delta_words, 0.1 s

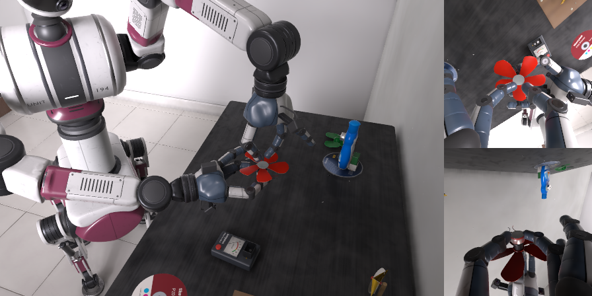R 77 509 566, 97 1 26, -26 0 97, 16, tips 0 -19 143, 23 77 145, 0 15 146, -23 77 145. L 84 448 568, -1 100 0, -91 -1 -42, 7, tips 0 15 145, 23 -102 129, 0 -9 147, -23 -103 129. Camera 686, -1 61 79, 100 1 0

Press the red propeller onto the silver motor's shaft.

R right 0 close 15t500539476i500501500m500445445r500501500 L close 7t500493497i500502502m500510495r500503502
